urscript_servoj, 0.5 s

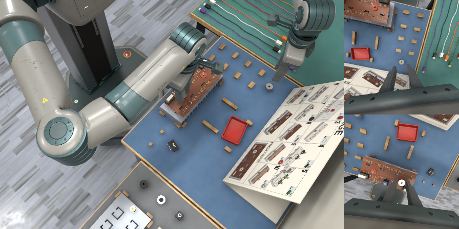R joints 90 25 -86 113 92 -94 -103, 521 -60 99, -1 0 -100, 19 -98 0, 31. L joints 89 29 -82 79 88 -98 70, 707 188 112, -1 0 -100, -35 94 0, 36. Torso joints 617. Base. Camera 767 -409 920, -25 31 -92, 76 65 0
servoj([1.5749, 0.4441, -1.4928, 1.9741, 1.6069, -1.6431, -1.8010]) # right
rq_move(194) # right
servoj([1.5599, 0.5074, -1.4278, 1.3707, 1.5350, -1.7029, 1.2163]) # left
rq_move(184) # left
set_torso([0.617])
set_base([0.000, 0.000, 0.0000])

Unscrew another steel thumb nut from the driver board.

servoj([1.5757, 0.4442, -1.5145, 1.9733, 1.6015, -1.6242, -0.5574]) # right
servoj([1.5513, 0.5086, -1.4308, 1.3728, 1.5294, -1.6942, 1.2166]) # left
set_torso([0.624])
